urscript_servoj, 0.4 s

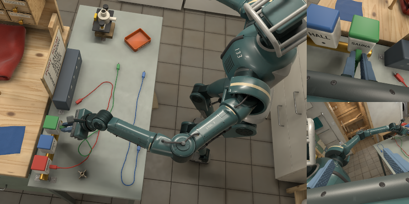R joints 66 31 -9 119 -58 79 5, 304 -80 1304, -14 98 -17, 98 11 -17, 110. L joints 88 60 -94 66 -112 38 31, 679 508 977, 75 17 -64, 21 -98 -1, 13. Torso joints 374. Base. Camera 318 807 2098, 5 -43 -90, -95 -31 9
servoj([1.1500, 0.5342, -0.1543, 2.0728, -1.0100, 1.3781, 0.0851]) # right
rq_move(0) # right
servoj([1.5326, 1.0398, -1.6379, 1.1509, -1.9575, 0.6687, 0.5356]) # left
rq_move(225) # left
set_torso([0.374])
set_base([0.000, 0.000, 0.0000])

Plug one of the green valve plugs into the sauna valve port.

servoj([1.5344, 1.0425, -1.6371, 1.1537, -1.9553, 0.6714, 0.5330]) # left
rq_move(172) # left
set_base([0.000, 0.000, 0.0006])
